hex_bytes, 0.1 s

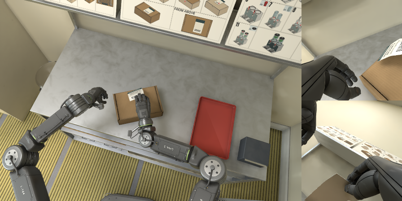R -39 924 406, -17 45 88, -9 -89 44, 0, tips 13 34 104, 18 42 104, 4 45 105, -10 43 101, -23 41 92. L -193 941 401, 31 95 -1, -4 0 -100, 10, tips 13 -28 105, 18 -51 105, 3 -51 105, -11 -51 102, -23 -53 92. Base. Camera 1829, 2 92 39, 100 -2 0

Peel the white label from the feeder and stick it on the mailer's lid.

7F7801805800800800FE880080080080080080080080080080080080080080080080C8017FA800800800DE8800800800800800800800800800800800800800800800800800800
